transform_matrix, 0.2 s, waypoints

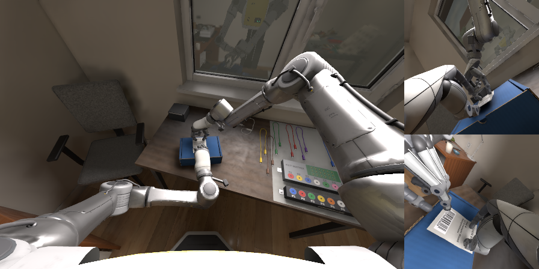R 636 14 91, 0 0 -100, 1 100 0, 15, tips 15 28 134, 17 72 135, 7 47 79, -11 43 70. L 534 3 119, 75 16 -64, -64 -7 -76, 19, tips 14 -25 134, 16 -74 136, 7 -47 80, -11 -43 71. Base. Head 0 49. Camera 131 -1 706, 66 0 -75, 0 -100 0
right matrix: -1.000 0.014 0.001 0.636 0.014 1.000 0.002 0.014 -0.001 0.002 -1.000 0.091; gripper: 0.015; thumb: 0.015 0.028 0.134; index: 0.017 0.072 0.135; middle: 0.007 0.047 0.079; ring: -0.011 0.043 0.070
left matrix: 0.170 -0.641 0.749 0.534 -0.984 -0.072 0.161 0.003 -0.050 -0.764 -0.643 0.119; gripper: 0.019; thumb: 0.014 -0.025 0.134; index: 0.016 -0.074 0.136; middle: 0.007 -0.047 0.080; ring: -0.011 -0.043 0.071
base: 0.000 0.000 0.000
head: -0.001 0.849

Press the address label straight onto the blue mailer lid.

right matrix: -1.000 0.011 0.003 0.636 0.011 1.000 0.002 0.012 -0.003 0.002 -1.000 0.082; gripper: 0.019; thumb: 0.015 0.027 0.134; index: 0.017 0.075 0.135; middle: 0.007 0.047 0.078; ring: -0.011 0.043 0.071
left matrix: 0.168 -0.640 0.749 0.533 -0.985 -0.077 0.155 0.003 -0.042 -0.764 -0.644 0.118; gripper: 0.018; thumb: 0.014 -0.027 0.134; middle: 0.007 -0.047 0.079; ring: -0.011 -0.044 0.071
base: 0.000 0.000 -0.001
head: 0.001 0.849
